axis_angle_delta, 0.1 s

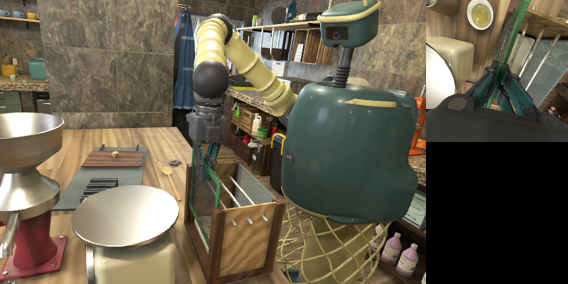R 599 244 260, 0 2 -100, -100 -10 0, 5. Base. Camera 744 831 557, -25 -91 -34, -97 24 8

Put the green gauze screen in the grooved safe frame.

position: -0.1 -0.1 -3.8; rotation: -0.72 -0.02 -0.69 0.3; gripper: 0.0
